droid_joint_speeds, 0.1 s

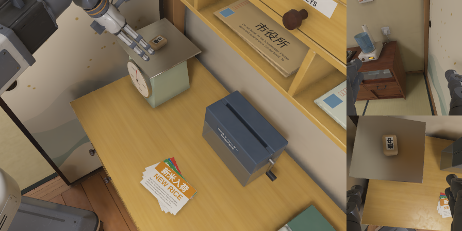R joints 19 97 63 -13 -75 105, 570 -409 306, 28 -32 -90, -57 -82 12, 126, tips 0 -76 146, 12 74 147, -12 75 147. L joints 31 83 13 68 -70 -13, 589 245 320, 70 -59 -39, -70 -68 -22, 126, tips 0 75 145, 12 -74 147, -12 -74 147. Torso joints 657. Camera -22 -661 879, 54 12 -83, 21 -98 -1

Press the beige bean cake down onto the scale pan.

done
